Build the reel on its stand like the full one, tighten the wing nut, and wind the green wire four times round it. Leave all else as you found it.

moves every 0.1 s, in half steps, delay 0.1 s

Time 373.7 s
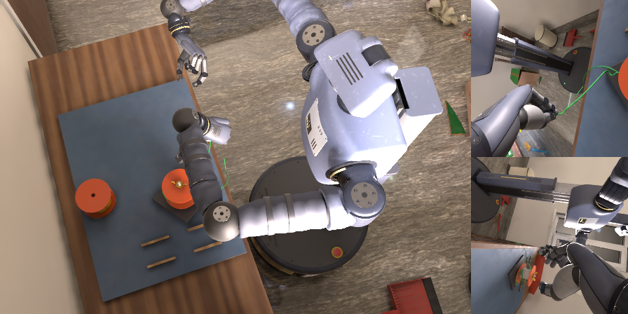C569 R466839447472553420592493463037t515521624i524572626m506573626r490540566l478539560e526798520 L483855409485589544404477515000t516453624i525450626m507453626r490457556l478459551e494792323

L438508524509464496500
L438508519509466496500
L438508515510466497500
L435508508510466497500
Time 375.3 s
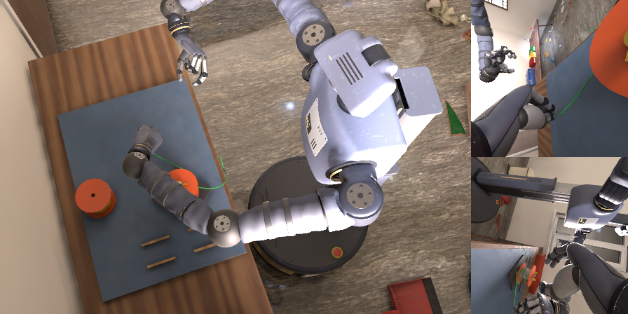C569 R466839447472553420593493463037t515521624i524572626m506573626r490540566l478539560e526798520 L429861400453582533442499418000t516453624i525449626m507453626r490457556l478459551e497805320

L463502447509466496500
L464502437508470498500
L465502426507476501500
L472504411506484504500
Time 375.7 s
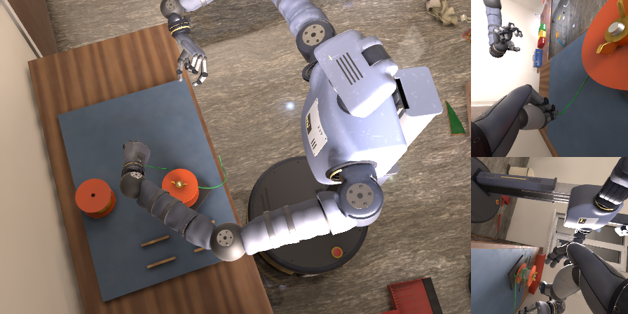C569 R466839447472553420593493463037t515521624i524572626m506573626r490540566l478539560e526798520 L420861386447581526463505407000t516453624i525449626m507453626r490457556l478459551e499807311

L481504402506490508500e524508441
L494502398508494512500e532506429
L507502405508498512500e535514431
L507504441504500507500e525516461
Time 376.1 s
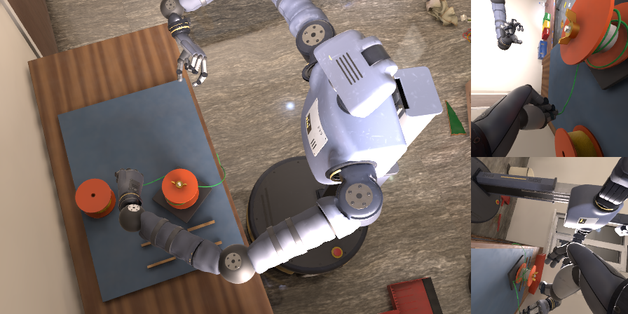C569 R466839447472553420593493463037t515521624i524572626m506573626r490540566l478539560e526798520 L418862364440576527467508406000t517453624i525449626m507453626r490457556l478459551e506809296

L502500481
hold
hold
hold
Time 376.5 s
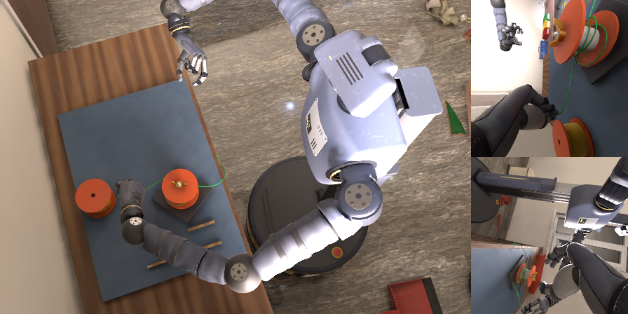C569 R466839447472553420592493463037t515521624i524572626m506573626r490540566l478539560e526798520 L418862362440575528467508406000t517453624i525449626m507453626r490457556l478459551e507810295

hold
hold
hold
L504500458503502505500
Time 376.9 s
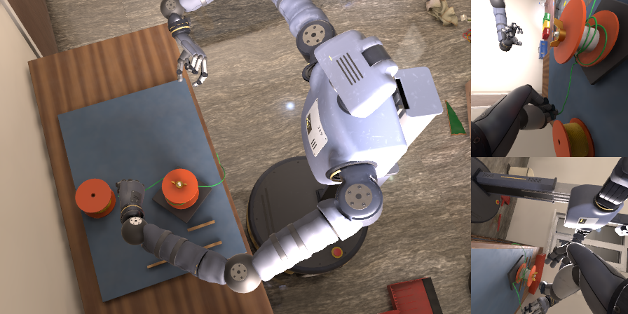C569 R466839447472553420593493463037t515521624i524572626m506573626r490540566l478539560e526798520 L418862362440575528467508406000t517453624i525449626m507453626r490457556l478459551e507810295

L508500411508506512500
L520502392510508515500
L532502397511510517500
L545500406511514517500
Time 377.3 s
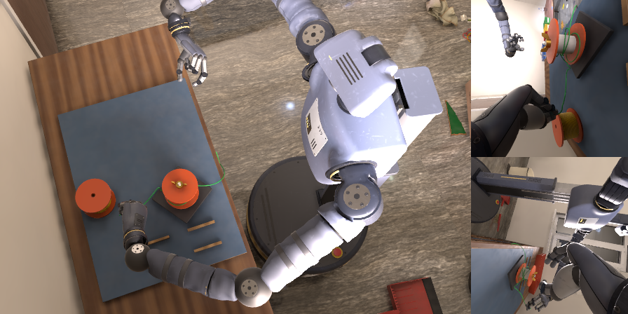C569 R466839447472553420593493463037t515521624i524572626m506573626r490540566l478539560e526798520 L422862341434566536461511409000t517453624i525449626m507453626r490457556l478459551e516814284

L557500416510516515500
L567500422510518515500
L575500430510520515500
L582502440510522515500
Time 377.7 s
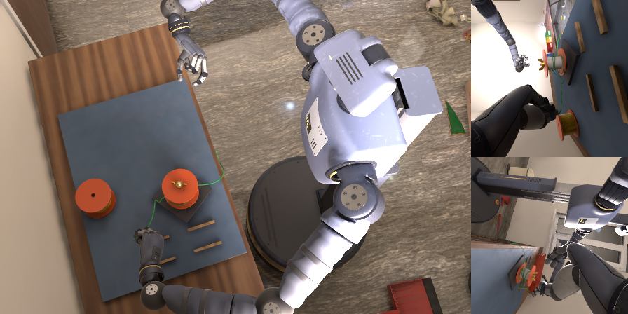C569 R466839447472553420593493463037t515521624i524572626m506573626r490540566l478539560e526798520 L436861324432554549448512416000t517453624i525449626m507453626r490457556l478459551e529818273

L591500453509522513500
L597500470508522512500
L598498483510524511500
L598498496510524511500
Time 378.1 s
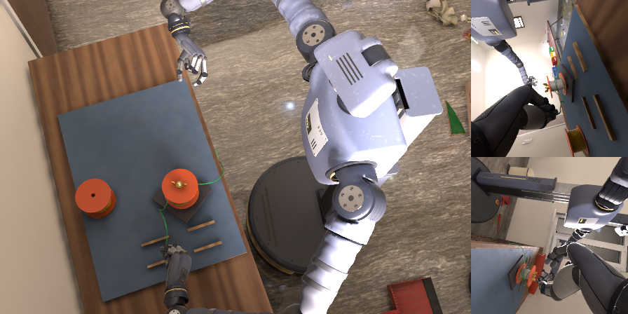C569 R466839447472553420593493463037t515521624i524572626m506573626r490540566l478539560e526798520 L457861317437544564433511427000t517453624i525449626m507453626r490457556l478459551e544818264

L597498508507524510500
L597498519506524508500e553484476
L595498529506524508500e546484480
L589500541505522506500e539488485
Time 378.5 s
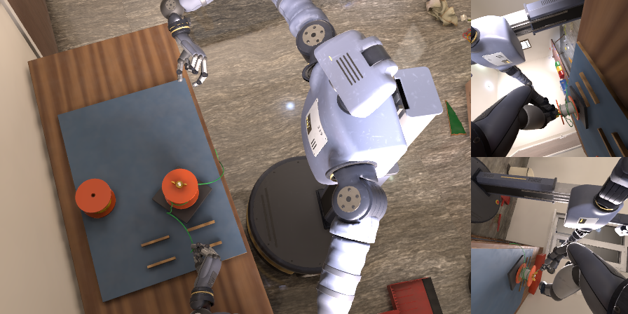C569 R466839447472553420593493463037t515521624i524572626m506573626r490540566l478539560e526798520 L479860321446536576421509440000t517453624i525449626m507453626r490457556l478459551e556816259

L585500550504522504500
L578498559502520504500
L571500567500518504500
L563500578499516503500
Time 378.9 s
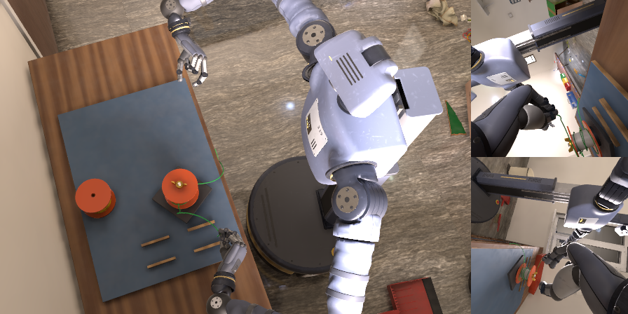C569 R466839447472553420593493463037t515521624i524572626m506573626r490540566l478539560e526798520 L497860334457532584412507452000t517453624i525449626m507453626r490457556l478459551e563814257

L552498583496514502500
L543498591494512501500
L531498594494510501500
L519496598493508499500
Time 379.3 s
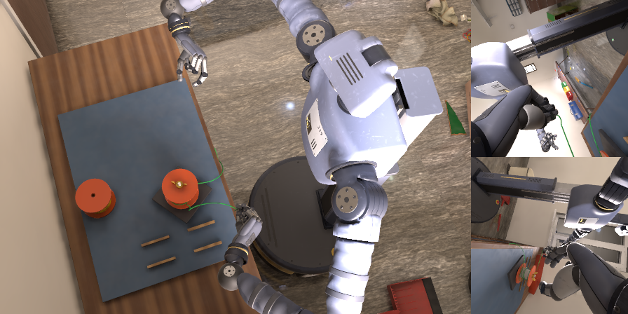C569 R466839447472553420593493463037t515521624i524572626m506573626r490540566l478539560e526798520 L507859354464535586408504460000t517453624i525449626m507453626r490457556l478459551e560817258

L510496593490504498500
L504498558
hold
L502500499
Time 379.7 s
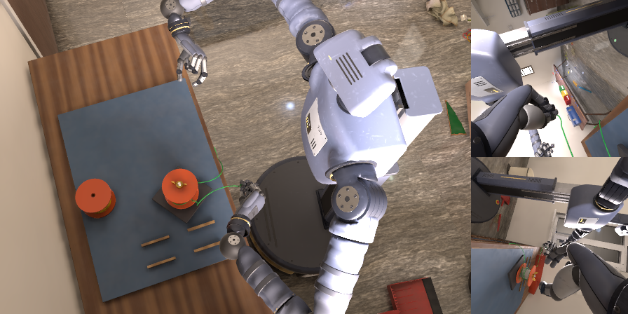C569 R466839447472553420593493463037t515521624i524572626m506573626r490540566l478539560e526798520 L509859367466540585408503462000t517453624i525449626m507453626r490457556l478459551e553821262

hold
hold
hold
L494504537496500500500e467506514
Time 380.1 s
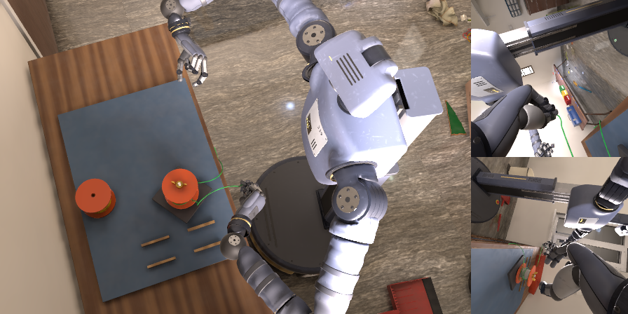C569 R466839447472553420593493463037t515521624i524572626m506573626r490540566l478539560e526798520 L509859367466539585408503462000t517453624i525449626m507453626r490457556l478459551e553821262

L489510572490500498500
L480510586487498497500
L474510582487496495500
L467508579487494495500
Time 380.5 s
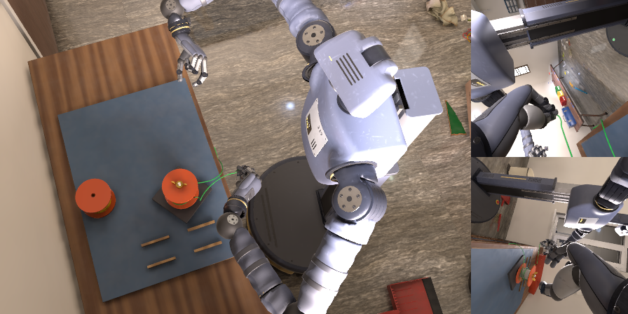C569 R466839447472553420592493463037t515521624i524572626m506573626r490540566l478539560e526798520 L505862384466547581408501460000t517453624i525449626m507453626r490457556l478459551e538825271

L461504575487492495500
L454502570486488494500
L448502566486486494500
L439500561486486494500
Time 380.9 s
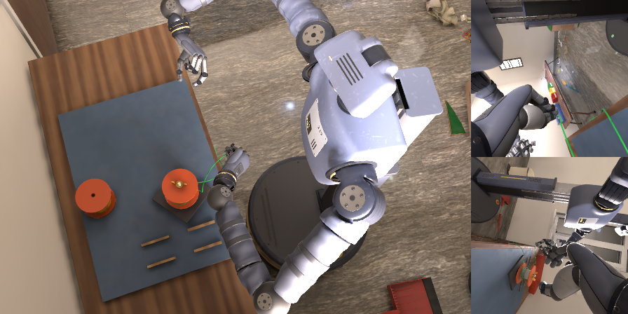C569 R466839447472553420592493463037t515521624i524572626m506573626r490540566l478539560e526798520 L495863400462557573412501453000t517453624i525449626m507453626r490457556l478459551e521824284

L434500555485486492500
L429500546487482491500
L426498539487480491500
L423498529488480490500
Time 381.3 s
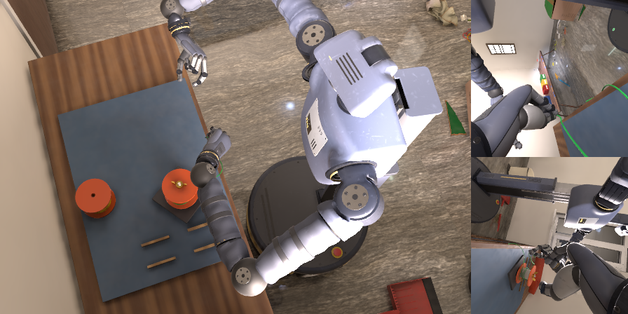C569 R466839447472553420592493463037t515521624i524572626m506573626r490540566l478539560e526798520 L479864410457567560419501442000t517453624i525449626m507453626r490457556l478459551e509819297

L419500522488480490500
L417498512489478492500
L418498505491478491500
L417500494493476490500
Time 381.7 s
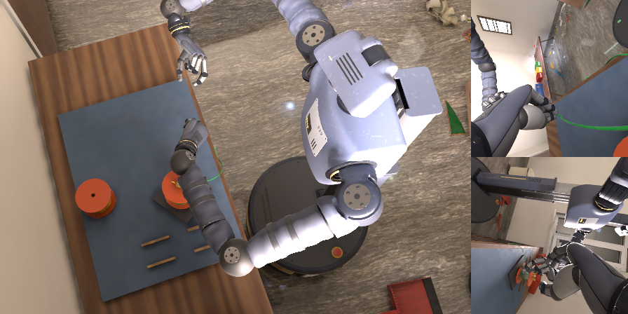C569 R466839447472553420592493463037t515521624i524572626m506573626r490540566l478539560e526798520 L460864413454575547429501430000t517453624i525449626m507453626r490457556l478459551e502815308

L417498485494476492500
L419498476496476491500
L422500469496478493500
L427500460497478495500
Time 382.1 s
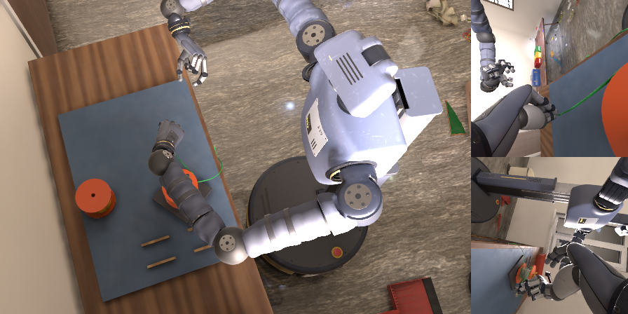C569 R466839447472553420592493463037t515521624i524572626m506573626r490540566l478539560e526798520 L442864408452580536443503418000t517453624i525449626m507453626r490457556l478459551e500813314

L436498456498480496500
L463498469499488498500
hold
L500500500500498500500
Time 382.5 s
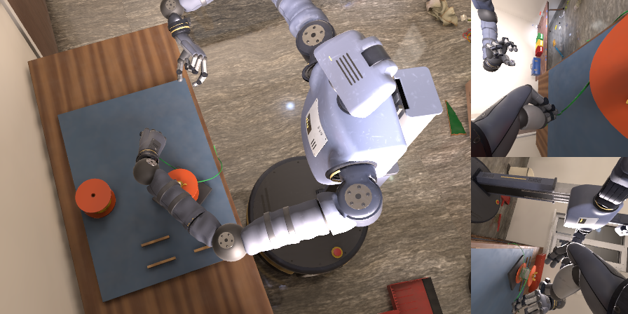C569 R466839447472553420593493463037t515521624i524572626m506573626r490540566l478539560e526798520 L433864401451582531451504413000t517453624i525449626m507453626r490457556l478459551e499812314

hold
L500500500
hold
hold
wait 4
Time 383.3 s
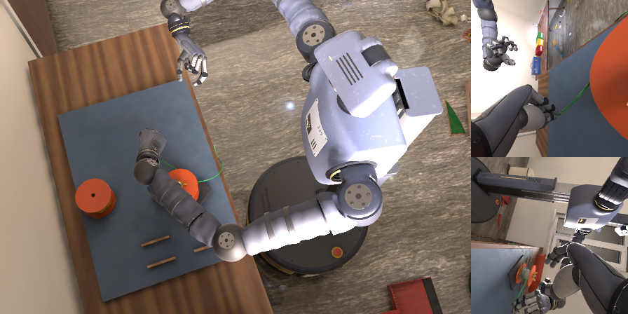C569 R466839447472553420593493463037t515521624i524572626m506573626r490540566l478539560e526798520 L433864401451582531452504413000t517453624i525449626m507453626r490457556l478459551e499812314

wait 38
L496500496
L478502473500492500500
L459504449502486499500
L456506433502484499500
L464508427503486501500
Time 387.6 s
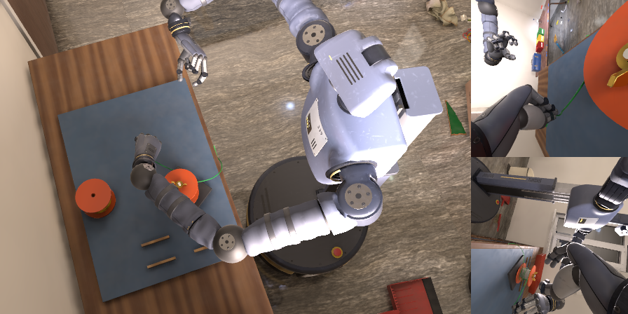C569 R466839447472553420593493463037t515521624i524572626m506573626r490540566l478539560e526798520 L427864394449582528458504409000t517453624i525449626m507453626r490457556l478459551e500812312

L472506425504488503500
L479504421504490504500
L489504419506492508500
L499504418507494510500
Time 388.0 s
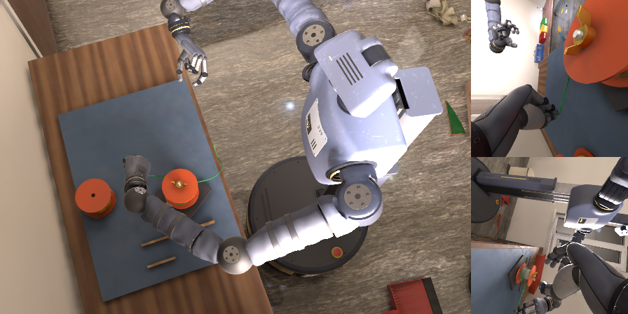C569 R466839447472553420593493463037t515521624i524572626m506573626r490540566l478539560e526798520 L422865377445580526466506406000t517453624i525449626m507453626r490457556l478459551e505814302

L510504417507498510500
L518504420508500512500
L529504423507504514500
L537502426508508516500
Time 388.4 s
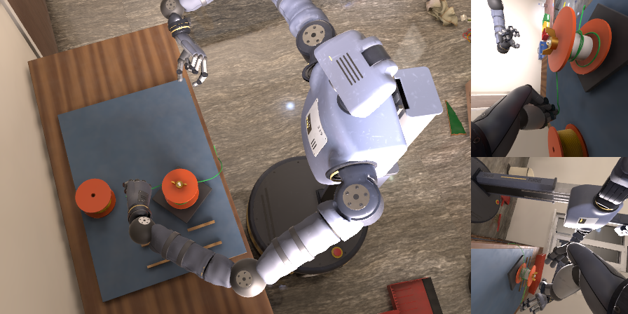C569 R466839447472553420593493463037t515521624i524572626m506573626r490540566l478539560e526798520 L424866359438573529466509406000t517453624i525449626m507453626r490457556l478459551e515819288

L546502430510512515500
L555504435511514517500
L561504443512518519500
L567504451512520519500
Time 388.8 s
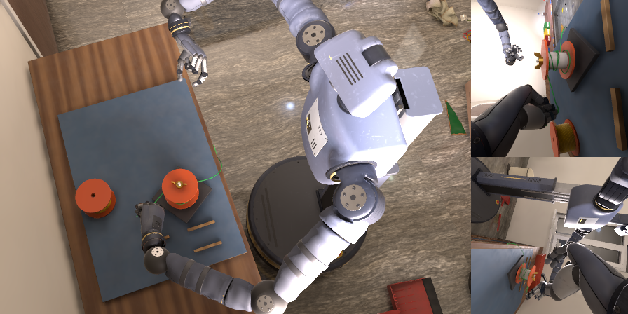C569 R466839447472553420593493463037t515521624i524572626m506573626r490540566l478539560e526798520 L435866344433562540457511410000t517453624i525449626m507453626r490457556l478459551e528824277

L574504461511524517500
L577506471511526517500
L578506482512528516500
L573504490512528514500
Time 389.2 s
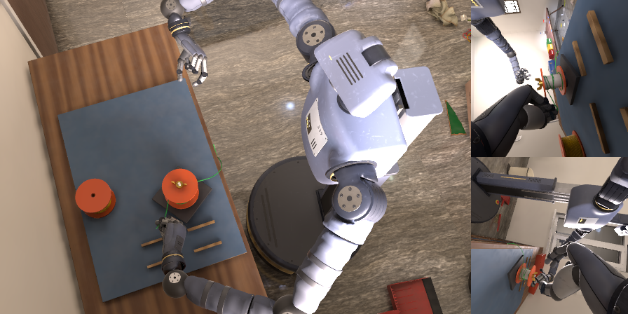C569 R466839447472553420593493463037t515521624i524572626m506573626r490540566l478539560e526798520 L451866338434549557440511420000t517453624i525448626m507453626r490457556l478459551e541827270

L547502495507518510500
L517502498
hold
hold
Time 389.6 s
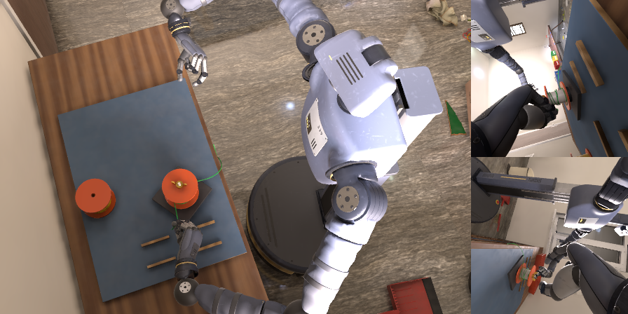C569 R466839447472553420592493463037t515521624i524572626m506573626r490540566l478539560e526798520 L459866337437542565432511427000t517453624i525448626m507453626r490457556l478459551e544828269

L525504505499500498500
L549506514497498499500
L558508523497496499500
L554508529497494499500
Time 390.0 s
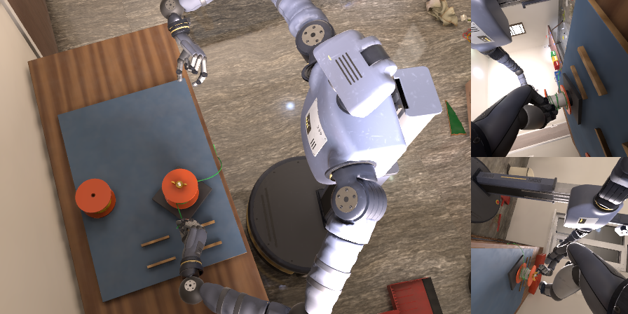C569 R466839447472553420593493463037t515521624i524572626m506573626r490540566l478539560e526798520 L465867340436543564433510426000t517453624i525448626m507453626r490457556l478459551e550827266

L550508533497494499500
L547508537497492499500
L544508543499492498500
L536506551499490498500
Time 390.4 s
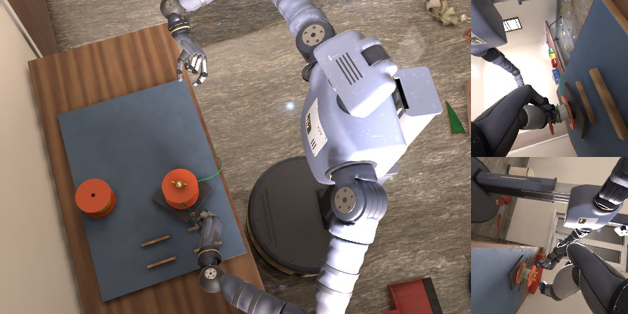C569 R466839447472553420593493463037t515521624i524572626m506573626r490540566l478539560e526798520 L475869347432544559438509422000t517453624i525449626m507453626r490457556l478459551e557827263

L528506556497488499500
L519506557497486499500
L510506560499484498500
L502504559497482499500
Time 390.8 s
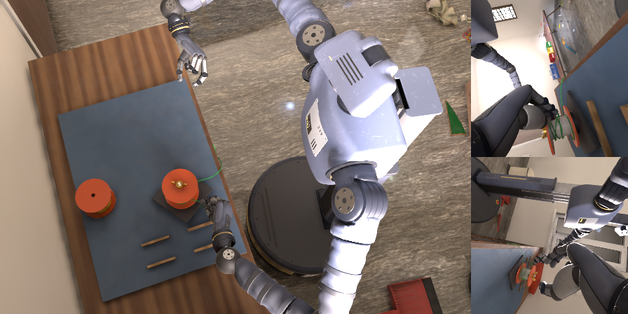C569 R466839447472553420593493463037t515521624i524572626m506573626r490540566l478539560e526798520 L480870359427546551446508416000t517453624i525448626m507453626r490457556l478459551e556828264

L494504555497480499500
L487504551498480501500
L487500546500484500500
L490498529502488499500
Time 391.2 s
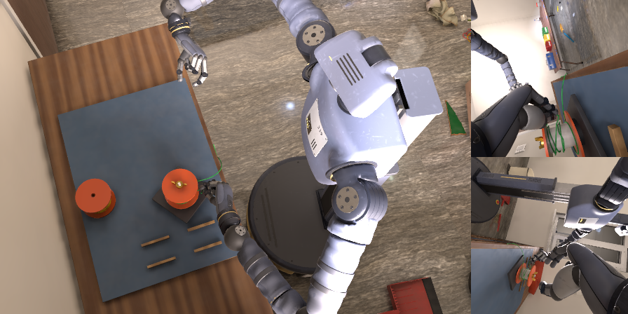C569 R466839447472553420593493463037t515521624i524572626m506573626r490540566l478539560e526798520 L478871370420546539459507409000t517453624i525449626m507453626r490457556l478459551e542821266

L490502516501488497500
L490504512499488498500
L490504512497488499500
L491504513497490499500
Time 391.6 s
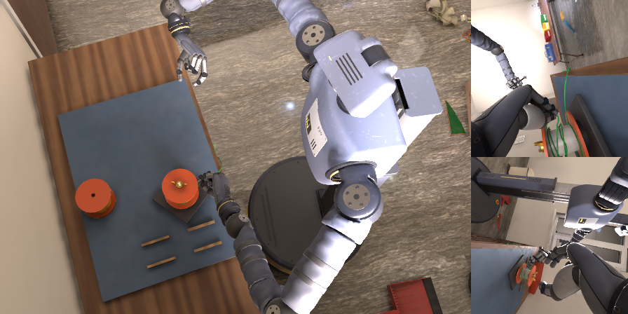C569 R466839447472553420592493463037t515521624i524572626m506573626r490540566l478539560e526798520 L475871374417546532468507406000t517453624i525449626m507453626r490457556l478459551e527809271

L494504510497494499500
hold
hold
hold
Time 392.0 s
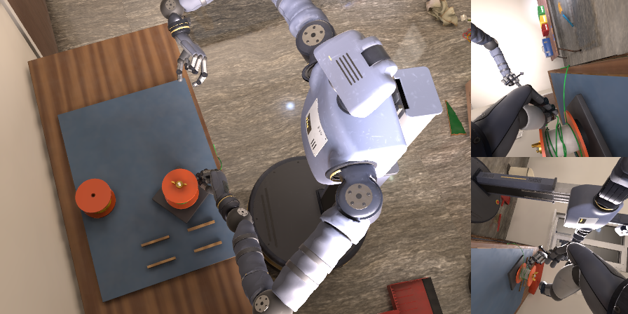C569 R466839447472553420593493463037t515521624i524572626m506573626r490540566l478539560e526798520 L474872375416547528472506404000t517453624i525449626m507453626r490457556l478459551e524807273

hold
hold
hold
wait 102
L503498496503504501500
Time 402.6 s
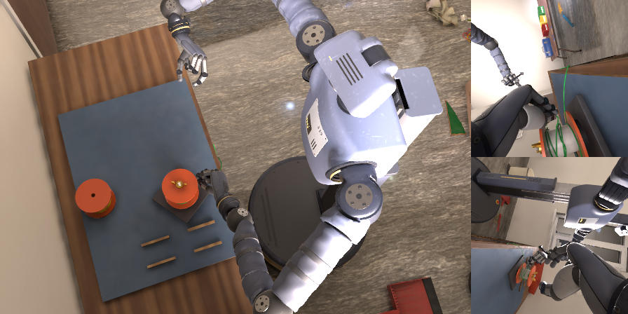C569 R466839447472553420593493463037t515521624i524572626m506573626r490540566l478539560e526798520 L474872375416547528472506404000t517453624i525449626m507453625r490457556l478459551e524807273

L505498491503508501500
L507498488500508500500
L506496490503510501500
L505498488503510501500
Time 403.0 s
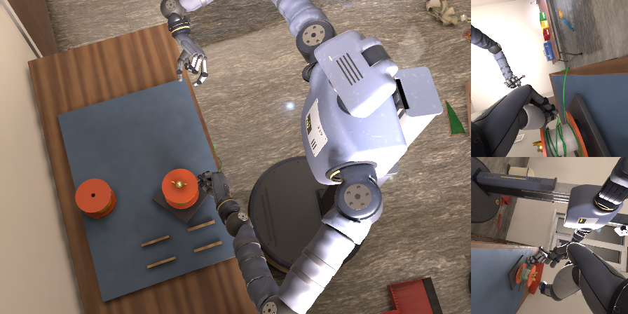C569 R466839447472553420593493463037t515521624i524572626m506573626r490540566l478539560e526798520 L475871374418546534465508407000t517453624i525448626m507453625r490457556l478459551e531813269

L505502488500508500500
L506498495500510500500
L505500484500510500500e588590506
L501502457500514500500e589574508
